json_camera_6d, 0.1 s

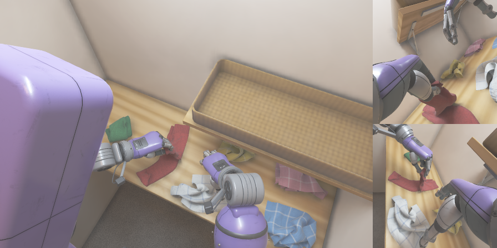R 76 158 809, 5 49 87, -40 -79 47, 96, tips 15 -12 123, 21 106 124, 4 107 125, -13 107 122. L -62 87 923, 50 22 84, -75 60 29, 0, tips 16 -42 122, 16 -56 124, 7 -45 63, -10 -43 55. Base. Camera 1748, -5 -49 -87
{"right": {"position": [0.076, 0.158, 0.809], "rotation": [-0.916, 0.369, -0.157, -0.398, -0.790, 0.467], "gripper": 0.096, "thumb": [0.015, -0.012, 0.123], "index": [0.021, 0.106, 0.124], "middle": [0.004, 0.107, 0.125], "ring": [-0.013, 0.107, 0.122]}, "left": {"position": [-0.062, 0.087, 0.923], "rotation": [0.439, 0.770, -0.463, -0.748, 0.599, 0.287], "gripper": 0.000, "thumb": [0.016, -0.042, 0.122], "index": [0.016, -0.056, 0.124], "middle": [0.007, -0.045, 0.063], "ring": [-0.010, -0.043, 0.055]}, "base": [0.000, 0.000, 0.000]}

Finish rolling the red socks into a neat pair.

{"right": {"position": [0.076, 0.158, 0.809], "rotation": [-0.916, 0.369, -0.157, -0.398, -0.790, 0.467], "gripper": 0.096, "thumb": [0.015, -0.012, 0.123], "index": [0.021, 0.106, 0.124], "middle": [0.004, 0.106, 0.125], "ring": [-0.013, 0.107, 0.122]}, "left": {"position": [-0.075, 0.105, 0.931], "rotation": [0.463, 0.761, -0.454, -0.735, 0.616, 0.284], "gripper": 0.000, "thumb": [0.021, -0.079, 0.100], "index": [0.024, -0.019, 0.101], "middle": [0.006, -0.045, 0.063], "ring": [-0.010, -0.043, 0.055]}, "base": [0.000, 0.000, 0.000]}
